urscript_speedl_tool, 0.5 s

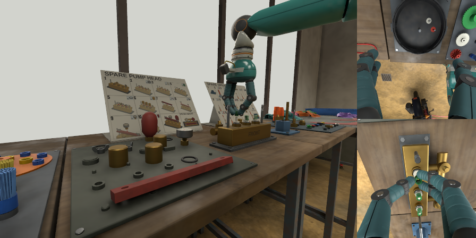R 185 21 479, -3 100 4, -56 -4 82, 3, tips 0 -11 146, 12 9 147, -12 11 147. L -577 -66 -107, 0 100 0, 82 0 57, 126, tips 0 75 145, 12 -74 147, -12 -74 147. Base. Head -34 6. Camera 126, 0 10 99, 100 0 0

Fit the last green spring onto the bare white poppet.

speedl(in_tool([-0.001, 0.001, 0.024, 0.00, 0.00, 0.00]), a=5) # right
rq_move(254) # right
set_thumb([0.000, 0.000, 0.000]) # right
set_index([0.000, 0.000, 0.000]) # right
set_middle([0.000, 0.000, 0.000]) # right
speedl(in_tool([0.000, 0.000, 0.000, 0.00, 0.00, 0.00]), a=5) # left
rq_move(0) # left
set_thumb([0.000, 0.000, 0.000]) # left
set_index([0.000, 0.000, 0.000]) # left
set_middle([0.000, 0.000, 0.000]) # left
set_base([0.000, 0.000, 0.000])
set_head([0.00, 0.00])
